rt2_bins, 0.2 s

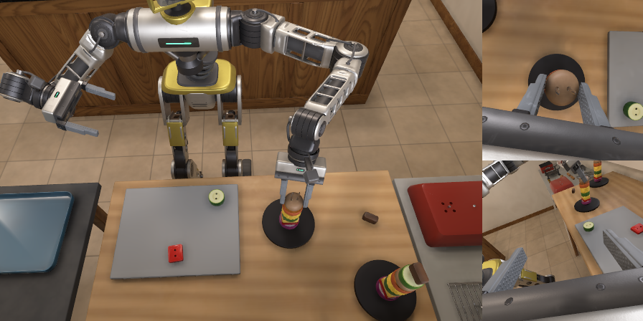R 356 -175 1124, 12 93 -34, 99 -14 -4, 110. L 552 318 1020, 42 -7 -90, -17 -99 0, 46. Camera 881 213 1732, -53 -3 -85, -2 100 -3

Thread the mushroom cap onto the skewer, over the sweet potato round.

0 128 128 128 128 128 128 0 128 128 124 128 128 128 153
